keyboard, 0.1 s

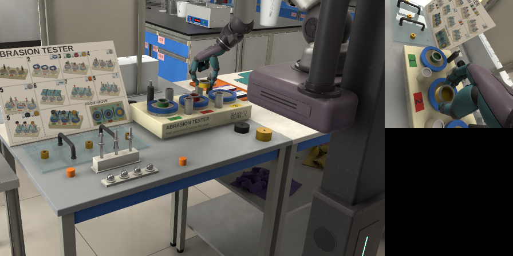R 64 423 1439, 0 100 0, -100 0 9, 34, tips 15 20 125, 24 70 125, 6 68 126, -10 43 55, -22 42 51. Base. Camera 584, 2 39 92, 100 -6 0

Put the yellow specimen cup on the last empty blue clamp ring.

> d13 w20 e2 x15
